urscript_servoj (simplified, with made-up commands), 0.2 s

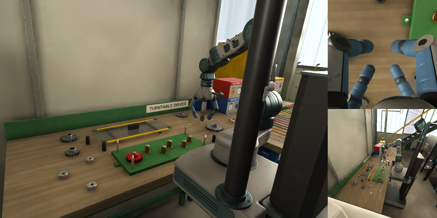R joints 80 -75 4 123 0 53 -48, 394 -186 110, -1 0 -100, 73 69 0, 47, tips 0 -33 157, 33 0 157, 0 33 157, -33 0 157. Torso joints 585. Base. Camera -291 566 443, 77 -56 -30, -57 -82 6
servoj([1.3887, -1.3089, 0.0776, 2.1409, -0.0053, 0.9282, -0.8333])
rq_move(180)
set_thumb([0.000, -0.033, 0.157])
set_index([0.033, 0.000, 0.157])
set_middle([0.000, 0.033, 0.157])
set_ring([-0.033, 0.000, 0.157])
set_torso([0.585])
set_base([0.000, 0.000, 0.0000])

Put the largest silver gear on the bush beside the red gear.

servoj([1.4805, -1.2550, 0.1937, 2.0003, 0.0112, 0.9537, -0.9969])
rq_move(179)
set_base([0.000, 0.000, -0.0001])
